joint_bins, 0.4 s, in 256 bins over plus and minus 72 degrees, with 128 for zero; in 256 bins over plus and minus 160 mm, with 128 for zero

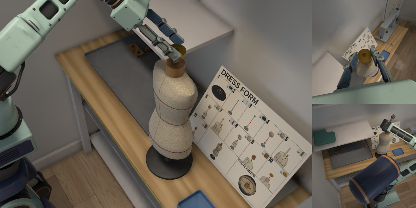R joints 95 49 118 115 93 -81 77, 492 -237 533, 53 -49 -69, -68 -73 1, 47. Torso joints 443. Base. Camera 22 -837 1168, 38 54 -75, 83 -56 1

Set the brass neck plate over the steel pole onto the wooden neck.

128 129 127 131 127 129 130 70 128 128 128 128
